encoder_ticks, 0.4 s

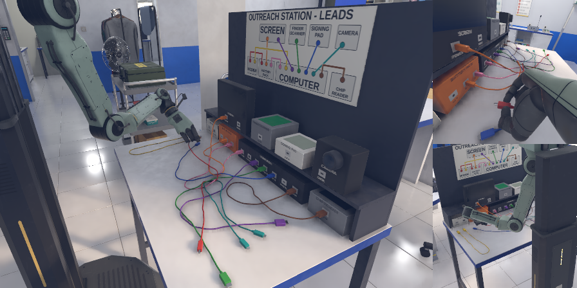R joints -43 11 89 -47 -105 131, 541 186 47, 46 -1 -89, 1 -100 1, 0, tips 20 44 128, 24 70 131, 8 54 75, -14 52 67. Torso joints 691. Camera 172 -937 566, 35 84 -42, 92 -39 -1
1562,2174,3066,1517,851,3534,0,20,44,128,24,70,131,8,54,75,-14,52,67,691

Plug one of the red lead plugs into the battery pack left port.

1622,2287,2886,1534,931,3527,0,24,66,115,29,47,115,8,53,76,-14,51,68,691
